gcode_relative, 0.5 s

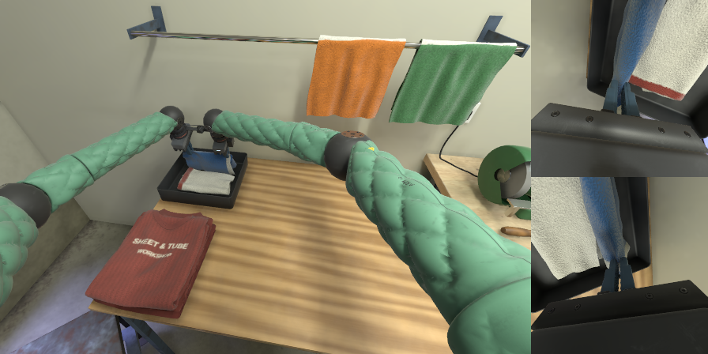R 1002 173 907, 34 -5 -94, 93 -13 34, 6. L 1026 337 906, 34 -5 -94, -93 13 -34, 8. Base. Head 0 41. Camera 153 6 1532, 75 0 -67, 0 -100 0

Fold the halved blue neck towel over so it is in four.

T1 G91 G1 X-53.2 Y8.0 Z-10.5 A0.2 B1.5 C-0.1 S7.0
T2 G91 G1 X-52.9 Y7.3 Z-10.5 A0.5 B1.4 C-0.1 S4.2
